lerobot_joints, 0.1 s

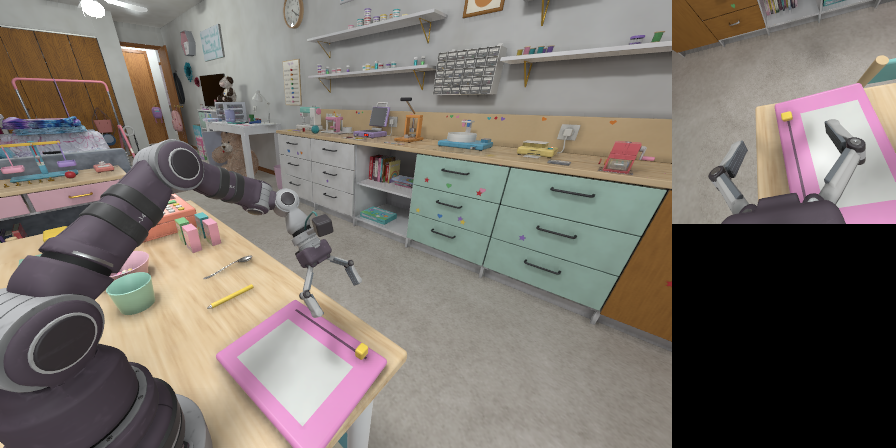R joints -33 54 -19 78 43 53 -109, 314 -34 116, 6 -65 -75, -100 -9 0, 92. Camera 65 -275 419, 64 64 -43, 71 -70 0
{"j1.pos": -33.4, "j2.pos": 54.4, "j3.pos": -18.8, "j4.pos": 78.1, "j5.pos": 42.8, "j6.pos": 53.0, "j7.pos": -108.5, "grip.pos": 100}

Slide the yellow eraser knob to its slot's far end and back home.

{"j1.pos": -33.9, "j2.pos": 54.0, "j3.pos": -19.2, "j4.pos": 77.7, "j5.pos": 43.1, "j6.pos": 53.9, "j7.pos": -109.0, "grip.pos": 100}
